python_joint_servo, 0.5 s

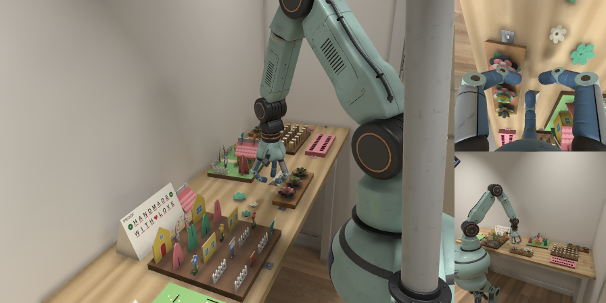R joints 33 29 123 3 20 -15, 322 -241 70, 0 -6 -100, 94 -35 2, 30, tips 0 -23 133, 20 11 133, -20 11 133. Torso joints 291. Base. Camera -25 724 616, 43 -81 -39, -89 -45 -5
arm.servo_j([0.584, 0.500, 2.152, 0.047, 0.355, -0.267])
arm.gripper.move(0.030)
arm.move_thumb(0.000, -0.023, 0.133)
arm.move_index(0.020, 0.011, 0.133)
arm.move_middle(-0.020, 0.011, 0.133)
torso.move(0.291)
base.move(0.000, 0.000, 0.000)

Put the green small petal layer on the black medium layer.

arm.servo_j([0.287, 0.505, 2.204, -0.169, 0.296, 0.466])
arm.move_middle(-0.020, 0.012, 0.133)
